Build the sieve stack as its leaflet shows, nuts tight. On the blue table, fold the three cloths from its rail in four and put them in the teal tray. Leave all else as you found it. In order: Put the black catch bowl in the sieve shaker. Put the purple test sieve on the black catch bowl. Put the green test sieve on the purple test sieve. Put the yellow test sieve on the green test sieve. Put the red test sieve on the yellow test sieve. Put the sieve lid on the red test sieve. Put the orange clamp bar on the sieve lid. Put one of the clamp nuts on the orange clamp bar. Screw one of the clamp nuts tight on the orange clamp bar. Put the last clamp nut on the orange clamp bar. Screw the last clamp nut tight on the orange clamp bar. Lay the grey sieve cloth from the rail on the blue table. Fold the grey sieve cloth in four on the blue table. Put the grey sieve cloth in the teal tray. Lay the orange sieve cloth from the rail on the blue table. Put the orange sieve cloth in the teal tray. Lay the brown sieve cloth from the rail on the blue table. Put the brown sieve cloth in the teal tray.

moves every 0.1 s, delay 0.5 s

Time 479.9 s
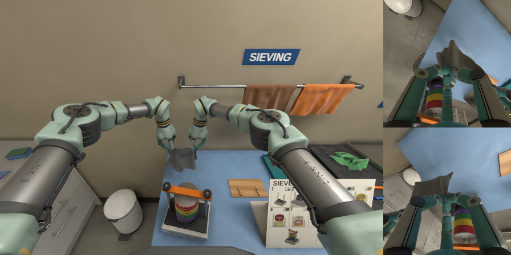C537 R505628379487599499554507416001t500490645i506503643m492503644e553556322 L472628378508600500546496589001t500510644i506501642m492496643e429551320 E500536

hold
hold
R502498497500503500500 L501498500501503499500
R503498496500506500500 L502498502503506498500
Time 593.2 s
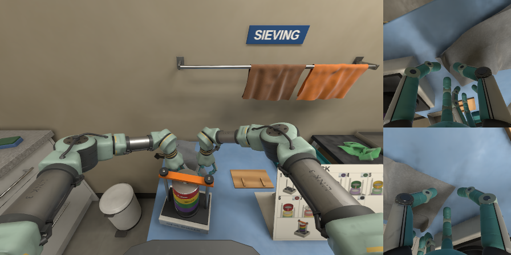C537 R518659364500600500521500402047t500469646i528516646m473516646e564567321 L485654359520598504481500598027t500521647i519489646m481489646e419574316 E500536

R500499498
hold
hold
L500500499
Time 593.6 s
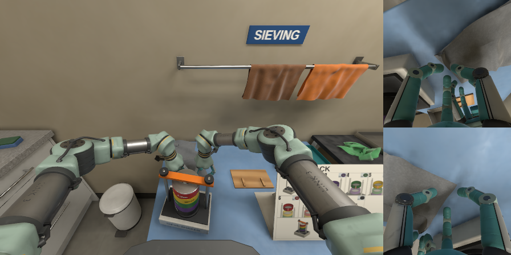C537 R516660364500600500522500402047t500469646i528516646m473516646e563568321 L487655358525597505481500598018t500517646i514492645m485491645e418576315 E500536

R501500498 L500502498
L501505498
R501501499 L501507498
R501502499 L501509498500500499500
R501503499500500501500 L501510497
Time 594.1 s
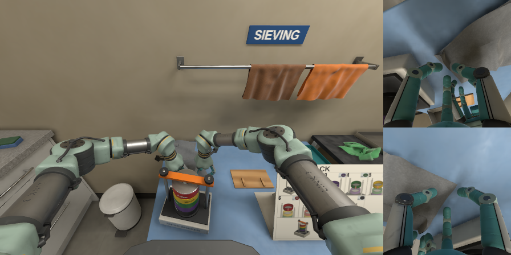C537 R516661363500600500522500402047t500469646i528516646m473516646e563568321 L487655358525597505481500598023t500519647i517490647m483490647e418576315 E500536

R501503498 L500510497
R501502499 L500509498
L500507498
R501500499 L501504498
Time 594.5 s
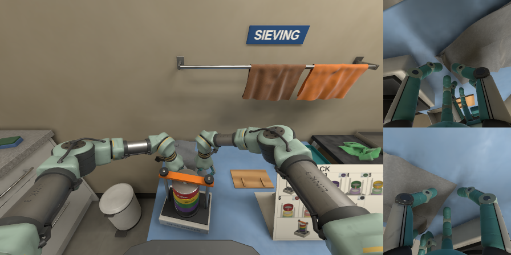C537 R516661364500600500522500402047t500469646i528516646m473516646e563569321 L487657358525597505481500598023t500520647i517490647m483490647e418578315 E500536

hold
L500500499
hold
L500499499
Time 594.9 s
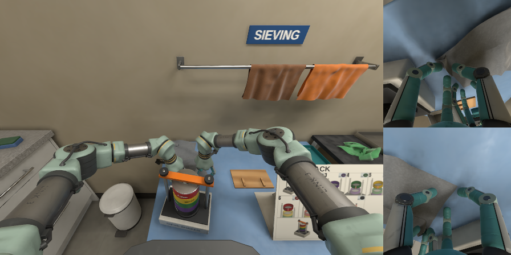C537 R516663364499600500522500402047t500469646i528516646m473516646e563570321 L487661357526597504481500598023t500520647i517490647m483490647e418580315 E500536

hold
Lt500499500i499501500m501500500
Lt500496499i494503498m505503498
Lt500498500i498501500m502501500
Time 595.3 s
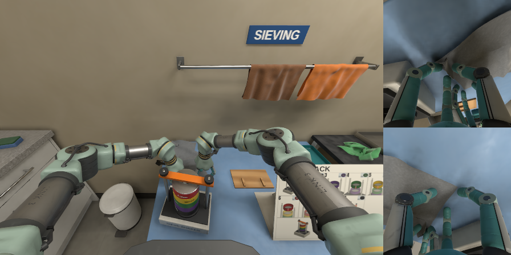C537 R516663364499600500522500402047t500469646i528516646m473516646e563570321 L487662357526597505481500598023t500520647i517490647m483490647e418581315 E500536

Lt500496498i494503497m506503497
Lt500498501i498501501m501501501
L500498500t500498499i498501499m502501499
Lt500495498i493504497m506504497
Lt500499500i499501500m501501500
Lt500496499i494503498m505503498
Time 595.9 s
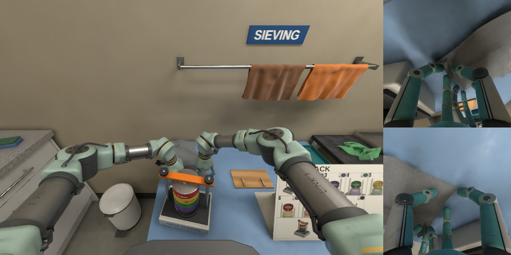C537 R516663364499600500522500402047t500469646i528516646m473516646e563570321 L487662357526597505481500598017t500517646i514492646m486492646e419581315 E500536

Lt500502502i504498503m497498503
Lt500499500i498501500m502501500
Lt500494497i493504496m507504496
Lt500488494i485509490m514508491
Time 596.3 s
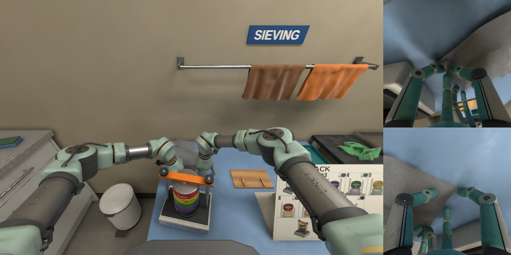C537 R517663364499600500522500402047t500469646i528516646m473516646e563570321 L487662358526597505481500598006t500512645i509495644m491495644e419581315 E500536

Lt500500502i503498502m498499502
Lt500500501i499501500m500500501
Lt500495498i492505496m506504497
Lt500489494i485509491m514508492
L500499499
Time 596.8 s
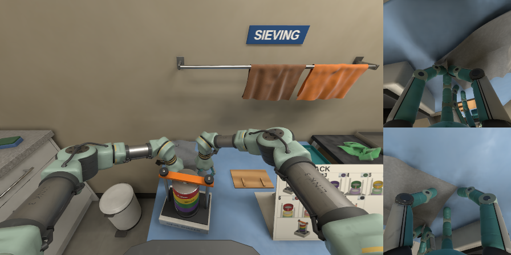C537 R516663364499600500522500402047t500469646i528516646m473516646e563570321 L487662358526597505481500598000t500510644i506496644m494496643e419581315 E500536

L500499500t500489494m512507492
hold
hold
hold
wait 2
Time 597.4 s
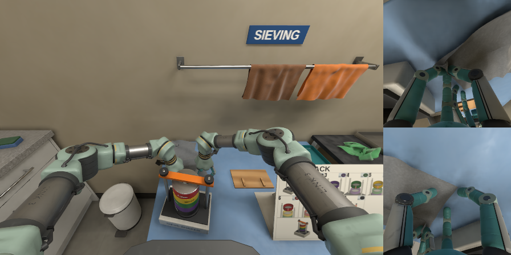C537 R516663364499600500522500402047t500469646i528516646m473516646e563570321 L487662358526597505481500598000t500510646i505497645m495497644e419581315 E500536

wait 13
R500499498
R500501498
R500504498
R500504499
R500504499
hold
R501503498 L501499499
Rt500499501
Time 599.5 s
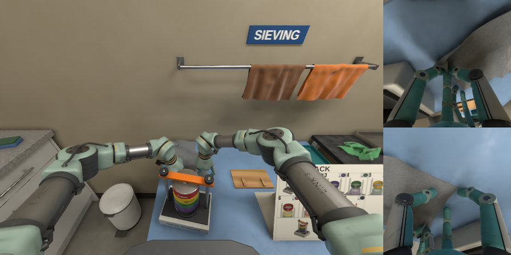C537 R516663364499600500522500402047t500469646i528516646m473516646e563571321 L487662358526597505481500598000t500510646i505497645m494497644e419581315 E500536

hold
R501502499t500504499i495497499m505497499
R500502500t500508498i489493497m511493497
R500502500t500513496i484490494m517490494
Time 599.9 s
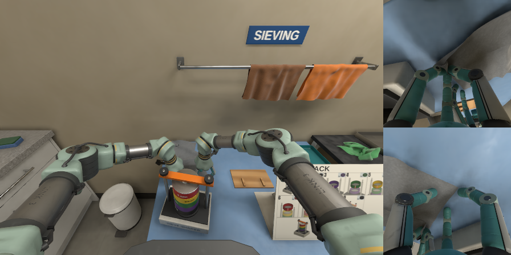C537 R516664364500600500522500402047t500469646i528516646m473516646e562571321 L487662358526597505481500598000t500510646i505497645m494497644e419581315 E500536

R500501500m513493495
R500501500t500511497i487493495m513493494
R500500501t500508498i491495497m509495496
R500501501t500507499i493496498
R500500501t500505499i495497499m505497499
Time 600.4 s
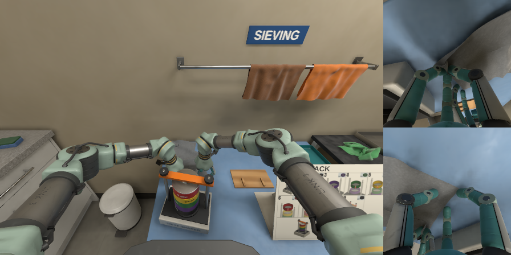C537 R516664365499600500522500402032t500475645i521512644m480512645e562572321 L487662358526597505481500598000t500510646i505497645m494497644e419581315 E500536

R500501501t500505499i495497498m505497499
R500501501t500505499i494496498m506496499
R500502502t500506498m507496497
Rt500507498i493495497m507495497
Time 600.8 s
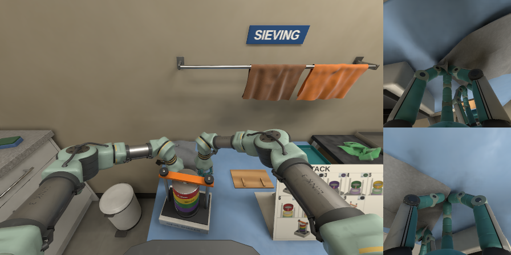C537 R516665365499600500522500402002t500488641i507504639m494504639e561572321 L487662358526597505481500598000t500510646i505497645m494497644e419581315 E500536

R500503502i492495496m508495496
R500502501t500507497
R500502501t500508496m509494495
R500502501i491494495
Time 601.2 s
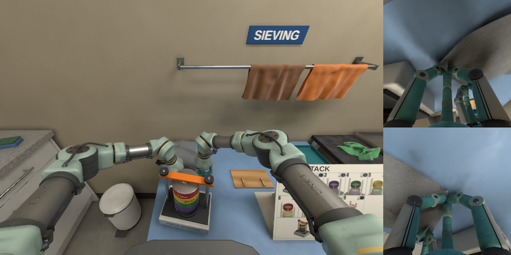C537 R516665366499600500522500402000t500489642i506504641m494504640e560573321 L487662358526597505481500598000t500510646i505497645m494497644e419581315 E500536

R500502501
R500502501
R501502501i491494494
R501502501
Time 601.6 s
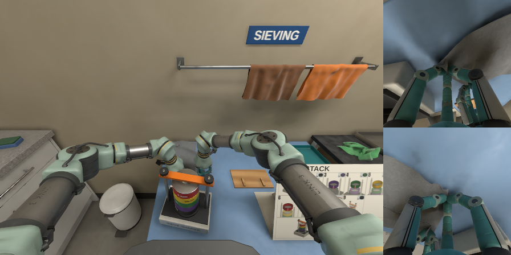C537 R515664368499600500522500402000t500490643i506504642m495504641e559573321 L487662358526597505481500598000t500510646i505497645m494497644e419581315 E500536

hold
hold
hold
hold
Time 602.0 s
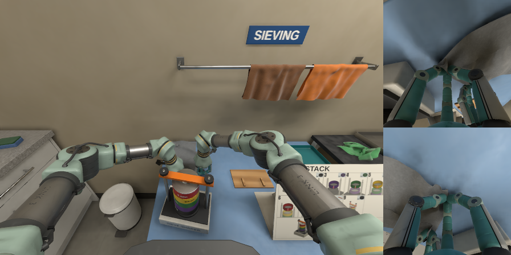C537 R515664368499600500522500402000t500491643i506504642m495504641e558573321 L487662358526597505481500598000t500510646i505497645m494497644e419581315 E500536

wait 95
R501500498 L500497499500499500500
R501499498 L499496500
R501496499m510494494 L499494501500498500500
R501493499t500508496 L498492501500498500500
R501490499 L498489501500497500500
R500487498t500507497m510494494 L497488501499497500500
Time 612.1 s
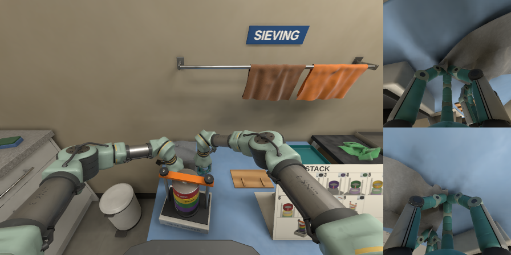C537 R515664369499600500522500402000t500491643i506504642m495504641e558573321 L487662358526597505481500598000t500510646i505497645m495497644e419581315 E500536

R500485498 L497487502499496500500
R500485498i490495494 L497487502499496500500
R501485498t500508496m511494494 L497487502499496500500
R501486498i489495494 L497488502499496500500
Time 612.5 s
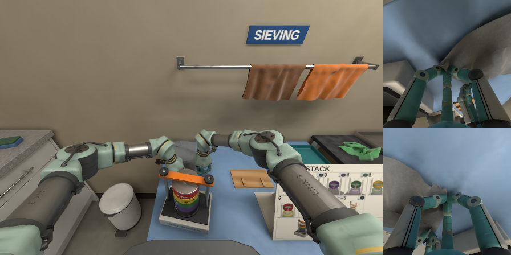C537 R515663369499600500522500402000t500493642i506502642m495503642e558572321 L486660359526597505479501598000t500510646i505497645m495497644e418580315 E500536

R501489498t500498503i502503504m497502504 L498490501
Rm498501504
R500496498t500500503i500501503m499500503
Rt500503501i498499501m502498501
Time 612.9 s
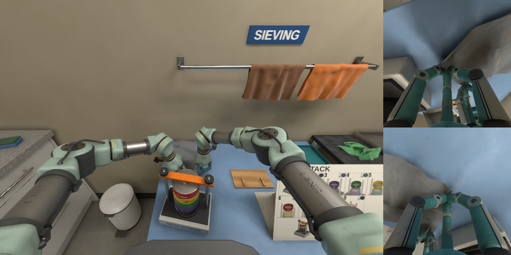C537 R515659369499600500522500402000t500492643i506502642m495503642e559569321 L485656360526597505475502597000t500510646i505497645m495497644e417577315 E500536

Rt500504500i497498500m504498500
Rt500505500i496498500
Rt500507497i492495496m509495495
Rt500511494i487493492m513492491
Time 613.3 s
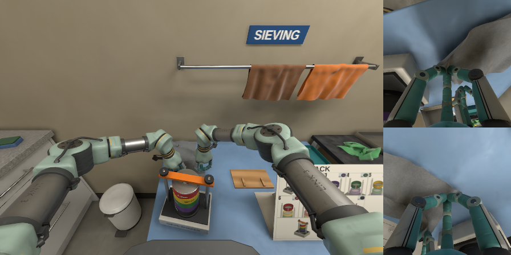C537 R515656368499600500522500402003t500490646i508505646m492504646e560567321 L484654360525597505472502596000t500510646i505497645m495497644e416576315 E500536

Rt500505497i494496496m507496496
hold
Rt500505498i494497497
Rt500505498i494497497
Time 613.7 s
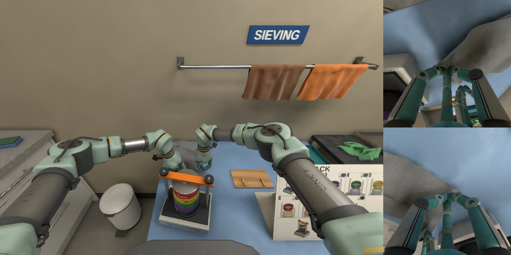C537 R515656368499600500522500402000t500493648i507504648m493504648e560567321 L484654360525597505472502596000t500510646i505497645m495497644e416576315 E500536

hold
Rm506496497
Rm506497497
hold
Ri495496497
hold
Rt500504498
hold
hold
hold
hold
hold
hold
Ri495497497
hold
hold
Rt500504497
hold
hold
Rt500504498
Rm505497497
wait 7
Rt500504498
hold
Rm505498497
hold
hold
hold
R501499498t500502498i497498498m503499498
Rt500499499i500500499m499501499
Rt500496500i502501500m497502500
Rt500495500i504502500m495503500
R501499497i504502500
Rt500496500i504503500m496503500
R501499497t500497500i504502500m497502500
R501499497t500496500i504503500m496502500
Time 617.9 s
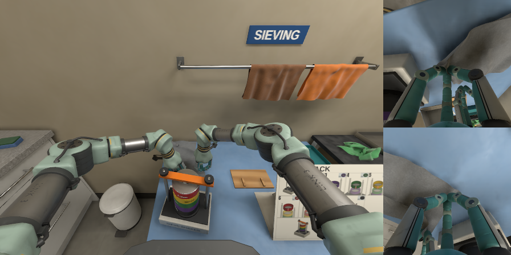C537 R515656368499600500522500402002t500491646i508504647m492505647e560567321 L484654360525597505472502596000t500510646i505497645m495497644e416576315 E500536

R501499497t500496500i504502500
R501499496t500496500i504502500m496501500
Rt500496500i503502500m497501500
R502499496t500496500i504502500m496502500
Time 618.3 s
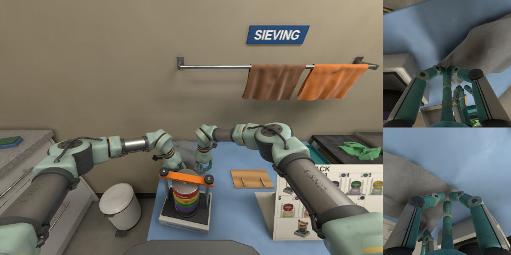C537 R515656368499600500522500402013t500485646i512507647m488508647e561567321 L484654360525597505472502596000t500510646i505497645m495497644e416576315 E500536

Rt500496500i504502500m496502500
R502499496t500496500i504502500m496502500
Rt500496500i504503500m496502500
R501499497t500496500i504502500m496502500
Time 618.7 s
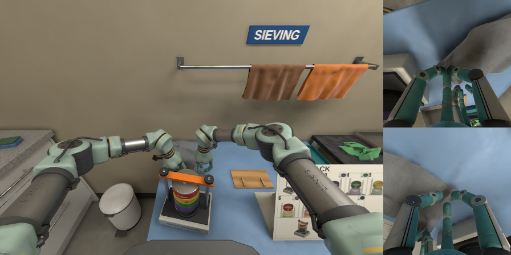C537 R515656367499600500522500402022t500481646i516509646m484509647e561567321 L484654360525597505472502596000t500510646i505496645m495497644e416576315 E500536

R501499497t500496500i504503500m496503500
R501499496t500496500i504502500m496502500
Rt500495500i504503500m496503500
R501499497i503502500m496502500
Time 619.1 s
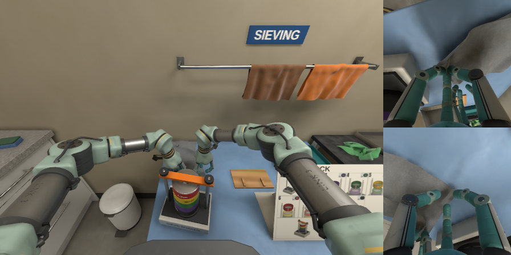C537 R516656367499600500522500402032t500476646i521512646m479512647e562567321 L484654360525597505472502596000t500510646i505496645m495497644e416576315 E500536

R501499497t500496500i504502500m496502500
R501499497t500497500m497502500
R501499497i503501500
hold
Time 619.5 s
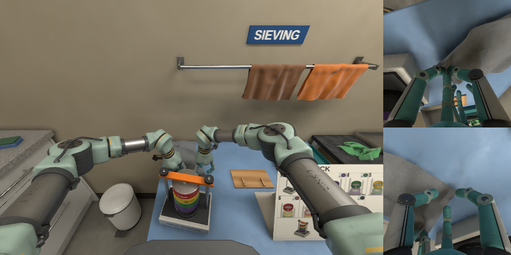C537 R516657366499600500522500402043t500470646i526515646m475514647e562566321 L484654360525597505472502596000t500510646i505496645m495497644e416576315 E500536

Rt500499500
hold
hold
hold
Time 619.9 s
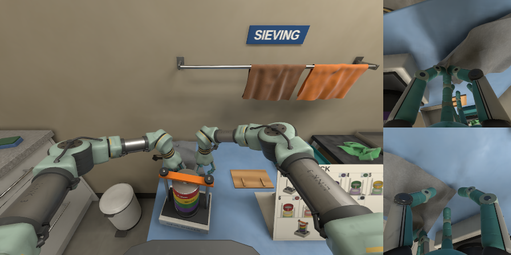C537 R516657365499600500522500402052t500466646i530517647m471517647e563566321 L484654360525597505472502596000t500510646i505496645m495497644e417576315 E500536

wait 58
R499501497m499500500
R498503496500501500500t500499500i501501500m499501500
R496505494500502500500
R496507494499503500500t500499500m499501500
R495508494499503500500
R495508494499503499500t500499500m499500500
R495507494499503499500
R496506494m499500500
